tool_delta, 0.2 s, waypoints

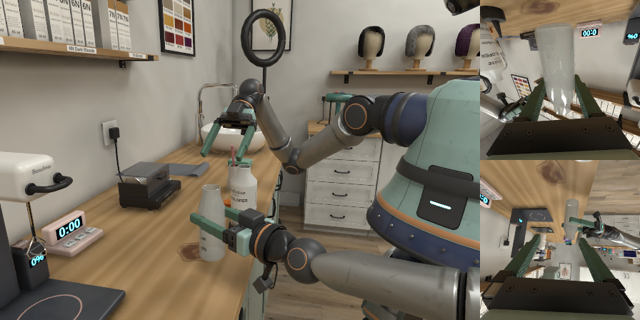R -41 179 693, -32 59 -74, 92 0 -39, 80. L -62 272 565, -72 -1 69, -69 1 -72, 52. Camera 411, 0 27 96, 100 -1 0

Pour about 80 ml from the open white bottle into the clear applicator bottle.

R532491467503501503500 L500500500500500500494
